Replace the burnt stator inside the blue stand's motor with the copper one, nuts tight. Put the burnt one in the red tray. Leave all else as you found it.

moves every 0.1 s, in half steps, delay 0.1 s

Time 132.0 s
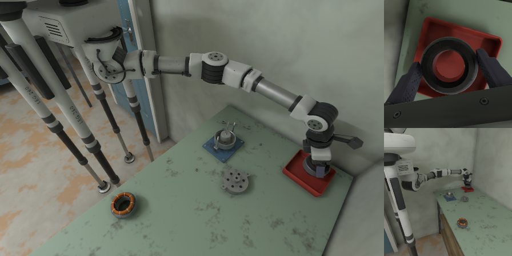C547 R614640334539591487468500405079e520580397

R493502500
R496504500
R498506499
R498506499
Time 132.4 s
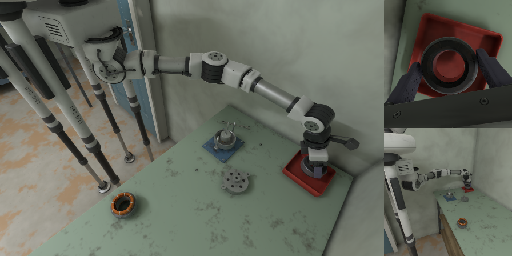C547 R613642334539591487468500405079e520581398

R499506502
R499506502
R499506502
R498506499
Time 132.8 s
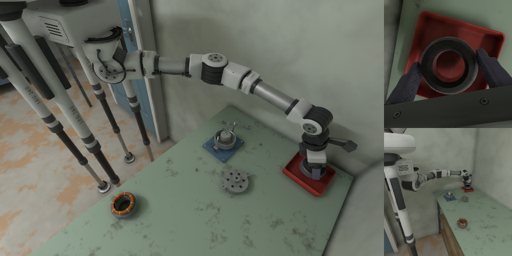C547 R613644334539591487468500405079e520582398

R498506499
R500506500
R499506502
R499506502
